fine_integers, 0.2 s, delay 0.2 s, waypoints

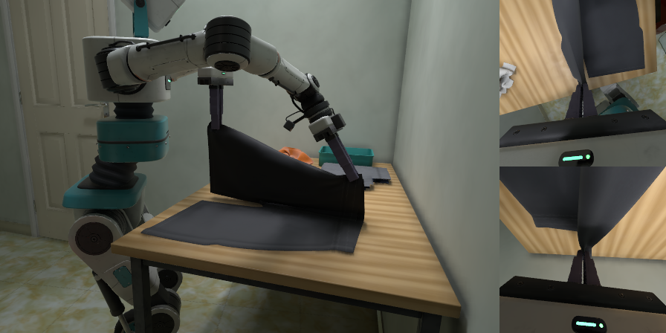R 625 -323 914, 44 -31 -84, 58 82 0, 4. L 291 -84 1020, 0 -1 -100, -58 -82 0, 4. Base. Camera 224 -1099 1120, 16 96 -22, 99 -16 2
62523,-32267,91425,7806,24660,-2276,439,29072,-8437,101950,29890,-9464,86,371,0,0,0

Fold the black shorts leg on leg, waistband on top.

63161,-30922,91422,7918,24604,-2311,164,29146,-7897,101945,29952,-9261,82,0,33,0,-183
